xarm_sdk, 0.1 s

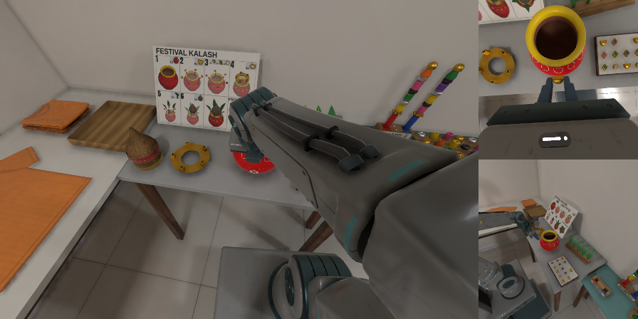R 348 134 166, 44 -5 -90, -10 -99 1, 22. Base. Camera 0 156 557, 64 4 -77, 6 -100 0
arm.set_servo_cartesian([348.0, 134.1, 166.3, 179.5, -26.1, -5.6])
arm.set_gripper_position(169)
base.move(0.0, 0.0, 0.0)

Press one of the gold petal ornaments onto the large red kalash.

arm.set_servo_cartesian([347.9, 134.1, 166.4, 180.1, -26.3, -5.9])
arm.set_gripper_position(124)
base.move(-0.1, 0.0, 0.0)
